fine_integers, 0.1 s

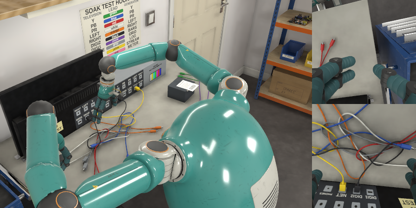R 526 11 988, 11 6 -99, -22 97 4, 126, tips 0 -73 146, 12 72 147, -12 72 147. L 343 394 1068, 12 -4 -99, 25 97 -1, 26, tips 0 22 146, 12 -21 147, -12 -21 147. Base. Camera -326 709 1785, 52 -64 -57, -77 -63 1
52589,1109,98763,-3363,30076,750,12610,0,-7333,14552,1151,7217,14687,-1151,7239,14706,34298,39438,106848,3725,29964,-378,2632,0,2236,14550,1152,-2102,14669,-1152,-2110,14661,0,0,0

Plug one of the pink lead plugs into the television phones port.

49128,-411,98377,-5832,29894,744,10674,0,-6129,14556,1151,6019,14689,-1152,6128,14712,34297,39394,106865,3724,29966,-370,2617,0,2226,14553,1152,-2091,14674,-1151,-2151,14684,11,-2,1
